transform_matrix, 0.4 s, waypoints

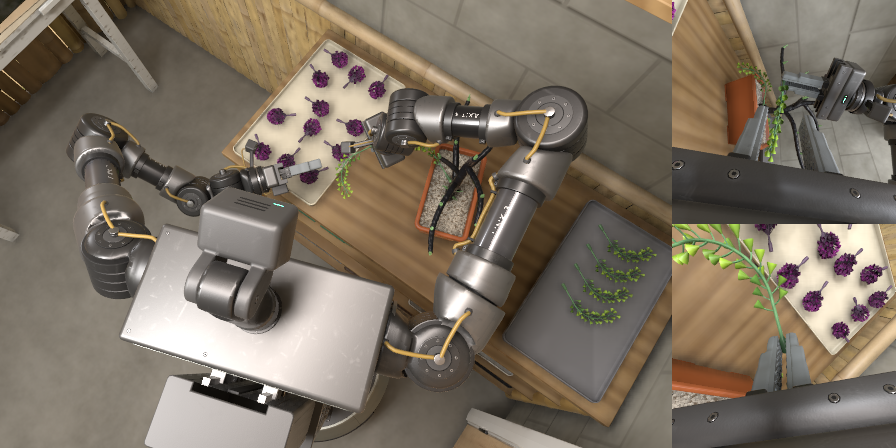R 505 -62 950, 29 24 -93, 68 63 38, 7. L 422 58 947, 54 -84 -3, -30 -23 93, 36. Base. Camera 15 -151 1983, 26 11 -96, 28 -96 -4
right matrix: -0.676 0.678 0.289 0.505 0.736 0.631 0.244 -0.062 -0.017 0.378 -0.926 0.950; gripper: 0.007
left matrix: 0.785 -0.301 0.541 0.422 0.491 -0.228 -0.841 0.058 0.377 0.926 -0.031 0.947; gripper: 0.036
base: 0.000 0.000 0.000

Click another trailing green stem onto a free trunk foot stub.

right matrix: -0.676 0.678 0.288 0.505 0.736 0.631 0.244 -0.062 -0.017 0.377 -0.926 0.950; gripper: 0.000
left matrix: 0.782 -0.308 0.541 0.470 0.493 -0.225 -0.840 -0.019 0.381 0.924 -0.024 0.942
